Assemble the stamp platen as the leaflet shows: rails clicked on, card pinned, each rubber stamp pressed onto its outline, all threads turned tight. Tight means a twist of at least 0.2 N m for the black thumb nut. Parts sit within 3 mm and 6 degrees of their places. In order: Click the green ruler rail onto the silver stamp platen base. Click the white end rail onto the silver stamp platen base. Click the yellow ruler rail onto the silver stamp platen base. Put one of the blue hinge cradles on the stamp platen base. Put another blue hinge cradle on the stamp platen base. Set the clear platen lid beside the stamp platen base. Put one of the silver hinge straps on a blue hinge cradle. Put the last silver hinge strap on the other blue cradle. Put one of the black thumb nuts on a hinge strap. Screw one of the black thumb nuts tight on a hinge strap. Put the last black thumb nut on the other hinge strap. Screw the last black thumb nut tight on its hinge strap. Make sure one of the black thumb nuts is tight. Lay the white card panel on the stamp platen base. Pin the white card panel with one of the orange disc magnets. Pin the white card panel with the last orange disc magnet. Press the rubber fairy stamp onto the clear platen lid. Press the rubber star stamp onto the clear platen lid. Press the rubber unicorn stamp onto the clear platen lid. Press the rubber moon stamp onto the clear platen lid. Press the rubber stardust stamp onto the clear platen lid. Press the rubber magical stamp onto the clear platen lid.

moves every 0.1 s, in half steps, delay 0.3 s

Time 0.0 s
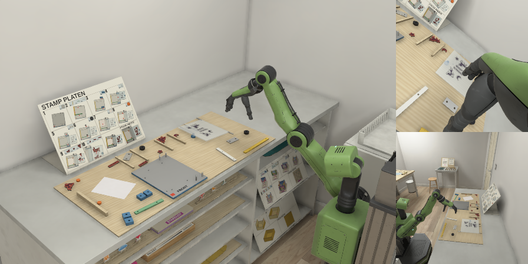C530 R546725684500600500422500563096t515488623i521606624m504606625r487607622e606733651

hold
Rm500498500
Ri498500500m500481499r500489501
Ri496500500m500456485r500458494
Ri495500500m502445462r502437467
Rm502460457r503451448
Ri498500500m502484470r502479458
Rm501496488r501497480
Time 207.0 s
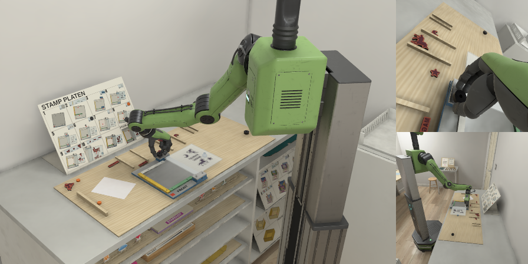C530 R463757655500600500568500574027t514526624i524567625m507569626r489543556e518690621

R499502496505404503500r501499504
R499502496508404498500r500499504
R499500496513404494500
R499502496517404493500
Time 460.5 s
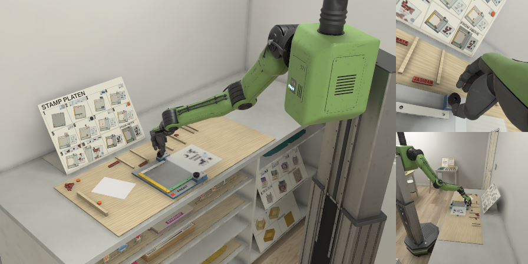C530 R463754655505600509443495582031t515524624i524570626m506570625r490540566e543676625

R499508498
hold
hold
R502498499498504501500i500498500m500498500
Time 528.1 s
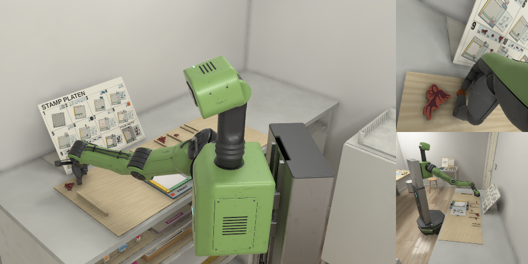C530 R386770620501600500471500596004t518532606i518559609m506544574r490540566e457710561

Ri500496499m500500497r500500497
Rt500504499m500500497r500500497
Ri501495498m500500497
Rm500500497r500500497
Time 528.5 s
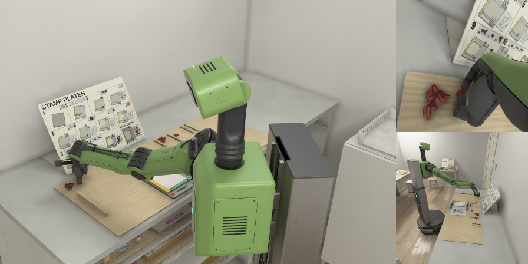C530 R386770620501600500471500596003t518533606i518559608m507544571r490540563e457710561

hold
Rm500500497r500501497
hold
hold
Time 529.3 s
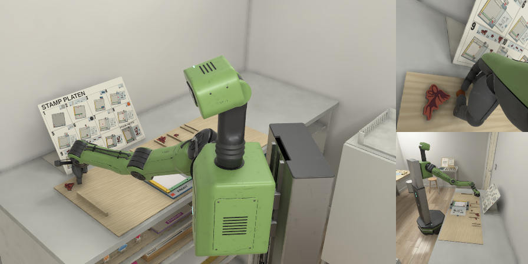C530 R386769620501600500471500596003t518533606i518559608m507544564r490542557e457710561

R501448498e502460501
R501446498e502456501
R500450500e500454500
R500454500e498454501
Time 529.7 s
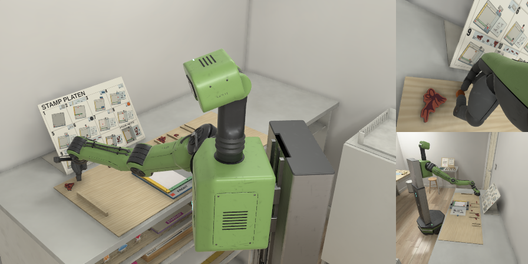C530 R386763620501600500471500596003t518533607i518558608m507545563r490542557e457703561

R500454500e500456500
R502456499e500456500
R502454499e500456500
R502454499e500456500
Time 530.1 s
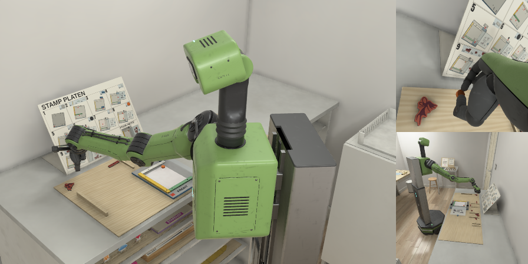C530 R385751620501600500471500596003t518533607i518558608m507545563r490542556e458693561

R500454500e500456500
R500460500e498456499
R499468498e497458497
R499480498e498470499
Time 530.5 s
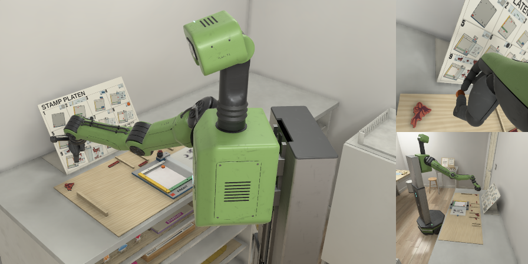C530 R386742620501600500471500596003t518533607i518558608m507545563r490542556e458683561

hold
hold
hold
hold
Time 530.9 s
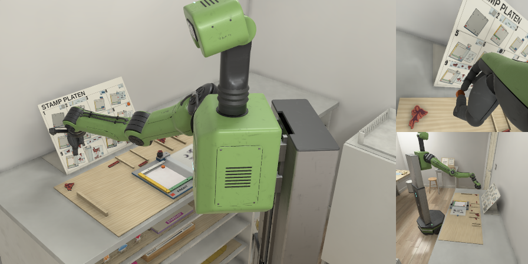C530 R386736620501600500471500596003t518533607i518558608m507545563r490542556e457676561

hold
R517510493499506498500
R531524485499512496500
R545534475500516494500
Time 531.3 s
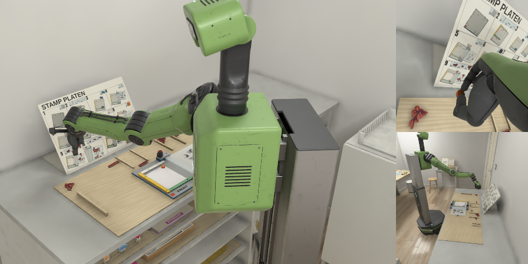C530 R385736620501600500471500596003t518533607i518558608m507545563r490542556e457677561

R555538468500518492500
R566540461499520490500
R571538457499522490500
R575536456502522491500
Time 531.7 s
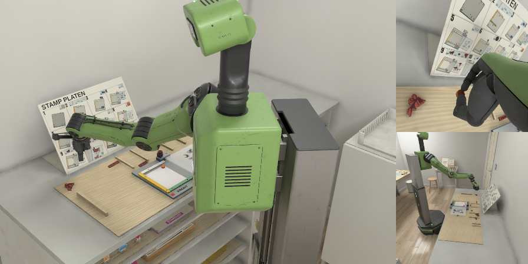C530 R395743615505600500482501598003t518533607i518558608m507545563r490542556e465684561

R575534456502522491500t501504497r500501499
R577530456502520491500
R577526456504520491500
R578520458504518491500
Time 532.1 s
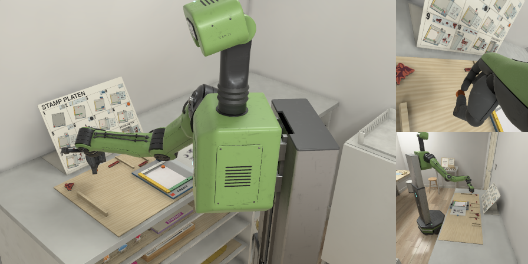C530 R411751606511599500498501600003t518533606i518558608m507545563r490543556e478693561

R572516461504516491500
R560512469504514493500
R545508477503510495500
R523504487501506498500
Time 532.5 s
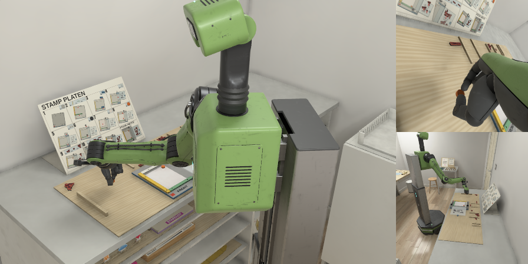C530 R428755597517599501512497599003t518533606i518559608m507545563r490543556e490698561

hold
hold
hold
hold
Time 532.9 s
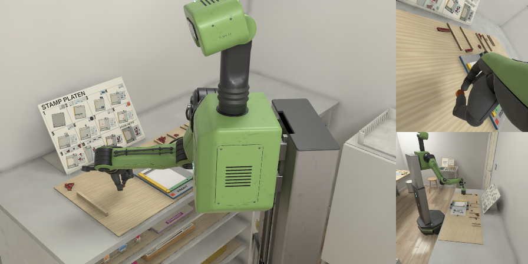C530 R434756594519598501517495598003t518533606i518559608m507545563r490543556e494699561

hold
hold
hold
R498498501
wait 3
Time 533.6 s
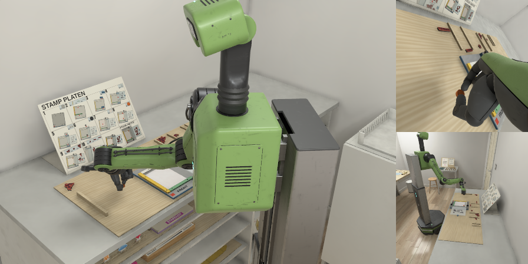C530 R434756594519598501517496598003t518533606i518559608m507545563r490543556e494699561

B500500496
B500500485
B500500468
R502500501 B500500452
B500500441
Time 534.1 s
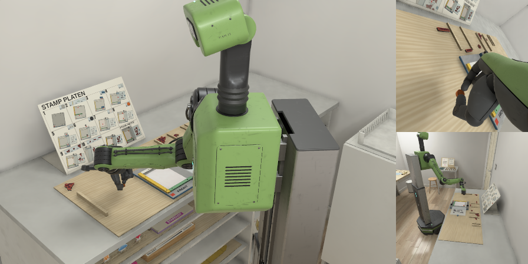C530 R436756595519598501518495598003t518533606i518559608m507545563r490543556e496699562

B500500434
R502500499 B500500431
B500500434
B500500441
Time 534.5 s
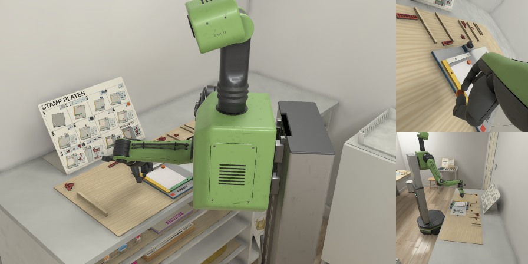C530 R459756610519598498535495594003t518533606i518559608m507545563r490543556e512699566

B500500453
R498500499 B500500467
B500500484
R498498499
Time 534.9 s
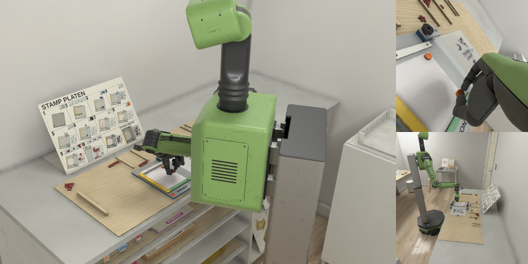C530 R485757620519598494551495586003t518533606i518559608m507545563r490543556e529699568

R498498499
hold
hold
hold
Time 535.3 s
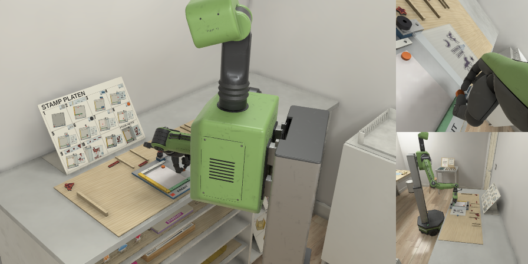C530 R489756621518598494553496585003t518533606i518559608m507545563r490543556e532699568

R502512499
R501522498499498502500
R501528498
R502526499499498502500
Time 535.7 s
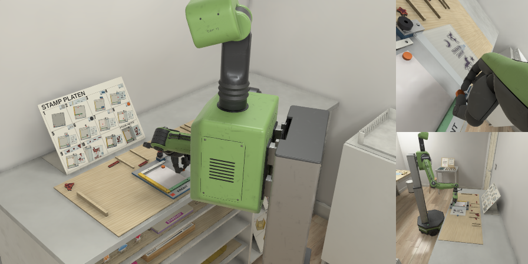C530 R489757621518598494553496585003t518533606i518559608m507545563r490543556e532699568

R502520499
R502514499498500501500
hold
Rt499503498
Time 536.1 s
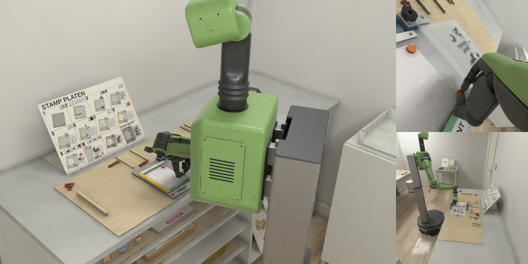C530 R489763621516598492552498585003t518533606i518559608m507545563r490543556e532700566

hold
hold
R500500500
hold
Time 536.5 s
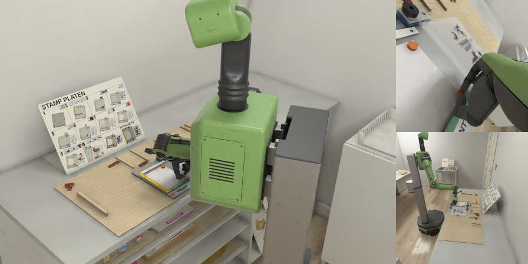C530 R489764621516598492552498585003t518533606i518559608m507545563r490543556e531700566

hold
R500500500
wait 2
R502502499
R502504499501500502500
R499506498
R499506498
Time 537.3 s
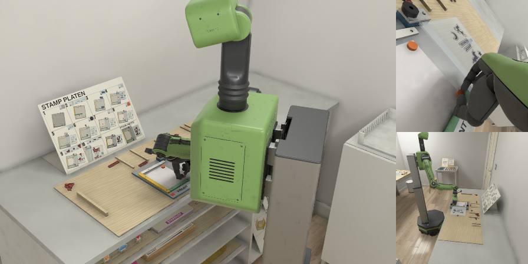C530 R490764621516598492552498585003t518533606i518559608m507545563r490543556e532700566

R500506500
R500504500
R499502498501498502500
hold
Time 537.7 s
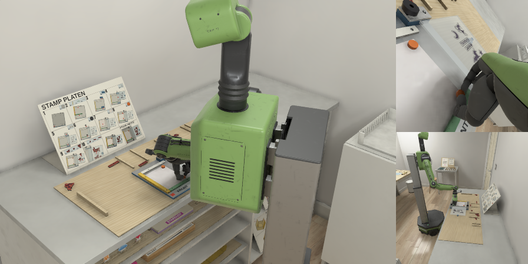C530 R490765621516598492552499585003t518533606i518559608m507545563r490543556e532701566

R500500500500500500500
hold
hold
Rt501502499i501496498
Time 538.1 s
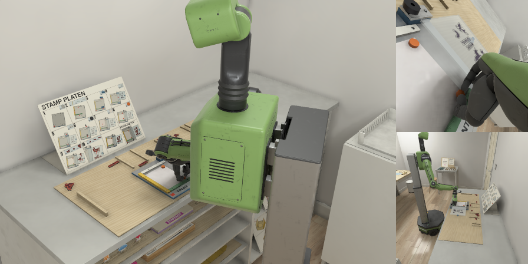C530 R490766620515599492551499586003t518533606i518559608m507545563r490543556e532701565

Rt500501499i500499499
Rt500499500i500501500
Rt500498500i500502500
Rt500496500i500504500
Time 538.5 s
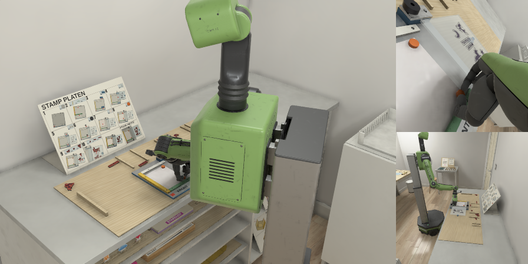C530 R490766621515599492552499586003t518533606i519559608m507545563r490543556e532701565

Rt500498500i500504500m500499504r500498504
Rm500500506r500497506
Rm500500506r500498508
R500498500i499500499m500500506
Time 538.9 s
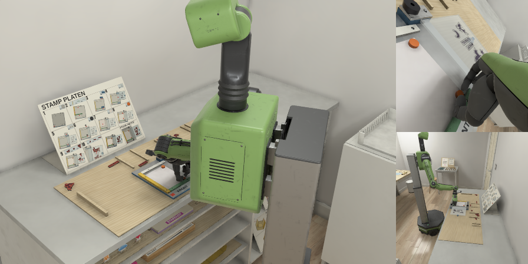C530 R490766621515599492552499586007t518531606i518562608m507545563r490543556e532701565

R500494500m500499505r500500504
R500490500499500498500
R500482500501500496500
R500476500501500496500
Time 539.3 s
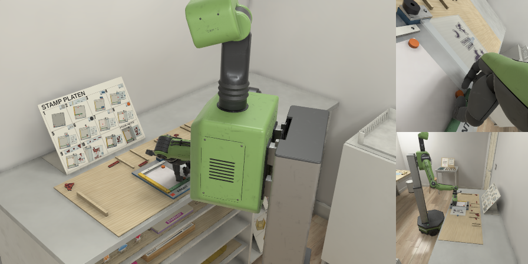C530 R490765621515599492552499586008t518530606i518563608m507544571r490540564e532701565

R500474500501500496500m500500501
R499476498499500496500
R498484499499500496500
hold
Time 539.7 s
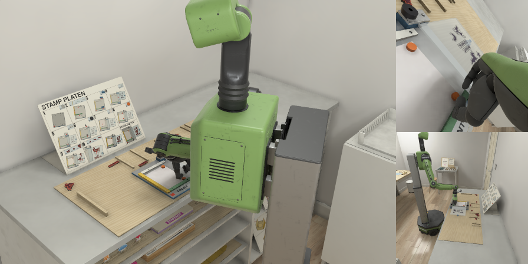C530 R490761621518598492552497586008t518530606i518563607m507543573r490540566e532700567

hold
R502500499
R500496500t499496500i499504500
R495478505501500498500t498488502i498513500
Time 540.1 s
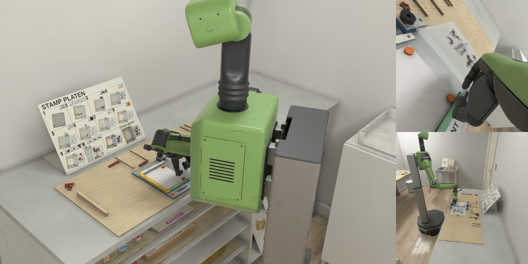C530 R490759621520598492552497586008t518530606i518563607m507543574r490540566e532699567

R488460518t497487501i498513500
R476454542502498499500t499491500i499509500
R466454565503494503500
R460450582504494505500
